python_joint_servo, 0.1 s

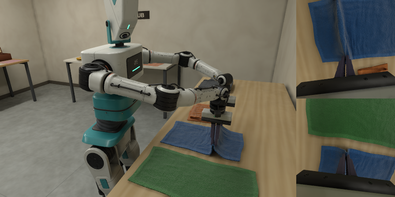R joints 80 6 -93 61 83 -82 -26, 540 -18 863, 0 0 -100, -99 14 0, 5. L joints 84 28 -99 67 -91 77 -57, 568 197 863, 0 0 -100, -99 12 0, 5. Torso joints 400. Base. Camera 511 -926 1436, -29 88 -36, 95 30 -3
right.servo_j([1.391, 0.098, -1.622, 1.057, 1.444, -1.423, -0.458])
right.gripper.move(0.005)
left.servo_j([1.458, 0.483, -1.724, 1.167, -1.584, 1.348, -1.000])
left.gripper.move(0.005)
torso.move(0.400)
base.move(0.000, 0.000, 0.000)

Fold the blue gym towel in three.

right.servo_j([1.411, 0.127, -1.609, 1.143, 1.450, -1.454, -0.404])
right.gripper.move(0.000)
left.servo_j([1.484, 0.527, -1.721, 1.256, -1.581, 1.374, -0.958])
left.gripper.move(0.000)
